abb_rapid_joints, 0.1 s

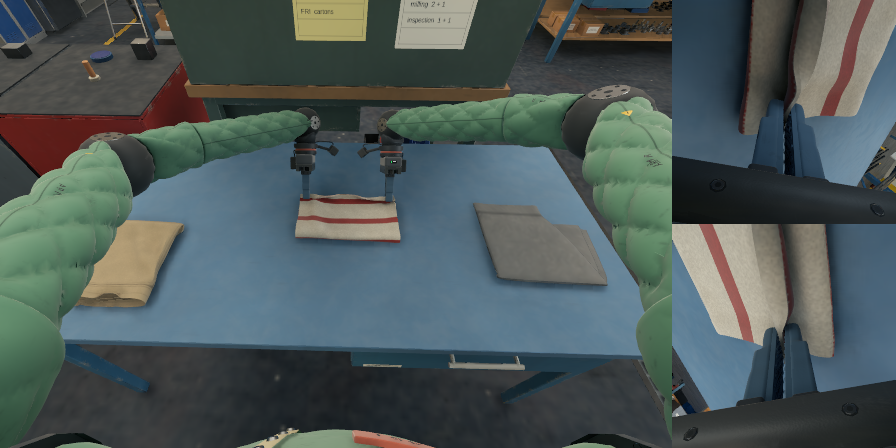R joints 83 24 -114 67 120 -91 -53, 810 -160 838, -62 1 -79, 79 -1 -62, 4. L joints 73 20 -94 62 105 -102 -48, 821 90 838, -62 1 -79, -79 1 62, 4. Torso joints 767. Base. Head 0 50. Camera 146 -1 1520, 63 0 -77, 0 -100 0
T_ROB_R: MoveAbsJ [83.1,24.3,-114.3,66.5,119.8,-91.4,-52.6], vmax, fine, tool0;
T_ROB_R: g_MoveTo 4.3;
T_ROB_L: MoveAbsJ [72.7,20.0,-93.9,61.7,105.2,-101.7,-48.0], vmax, fine, tool0;
T_ROB_L: g_MoveTo 3.9;
Set_torso [767.0];
Set_base [0.0,0.0,0.0];
Set_head [0.1,50.0];

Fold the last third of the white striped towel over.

T_ROB_R: MoveAbsJ [83.1,24.4,-114.2,66.7,119.9,-91.5,-52.6], vmax, fine, tool0;
T_ROB_R: g_MoveTo 20.3;
T_ROB_L: MoveAbsJ [72.7,20.0,-93.9,61.6,105.2,-101.8,-48.1], vmax, fine, tool0;
T_ROB_L: g_MoveTo 19.9;
